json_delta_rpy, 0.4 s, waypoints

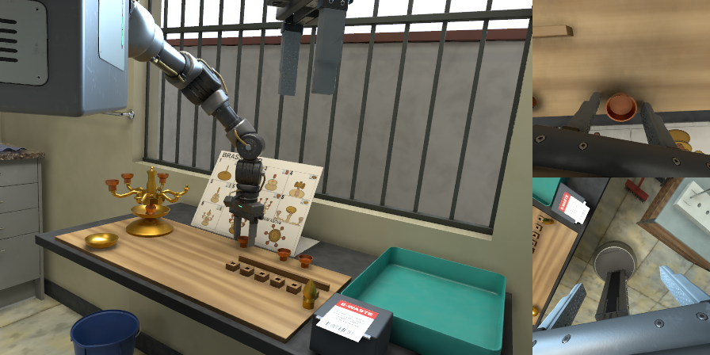R 350 -164 466, 0 0 -100, 0 -100 0, 110. L 439 525 37, 0 0 -100, -47 88 0, 60. Camera 215 -570 437, 24 95 -18, 97 -23 8

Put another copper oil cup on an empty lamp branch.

{"right": {"position": {"x": 0.1, "y": 0.2, "z": -0.1}}, "left": {"position": {"x": -0.7, "y": 0.0, "z": -0.4}, "rotation": {"roll": 0.0, "pitch": -0.1, "yaw": -0.3}, "grip": 0.18}}
